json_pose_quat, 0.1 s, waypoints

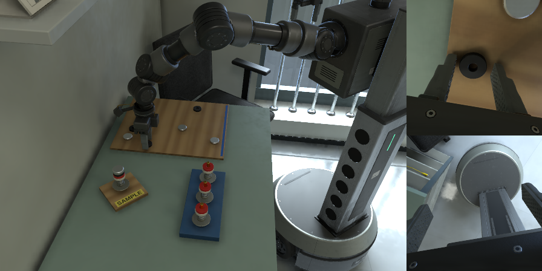R 312 56 1075, 0 0 -100, 0 -100 0, 110. L 253 798 806, 0 0 -100, 78 -63 0, 43. Base. Camera -642 1152 1616, 64 -42 -64, -53 -85 2
{"right": {"position": [0.312, 0.056, 1.075], "rotation": [0.000, 1.000, 0.000, 0.000], "gripper": 0.110}, "left": {"position": [0.253, 0.798, 0.806], "rotation": [0.000, -0.902, -0.431, 0.000], "gripper": 0.043}, "base": [0.000, 0.000, 0.000]}

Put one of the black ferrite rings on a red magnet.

{"right": {"position": [0.312, 0.055, 1.075]}, "left": {"position": [0.253, 0.798, 0.803], "rotation": [0.000, -0.902, -0.432, 0.000]}}
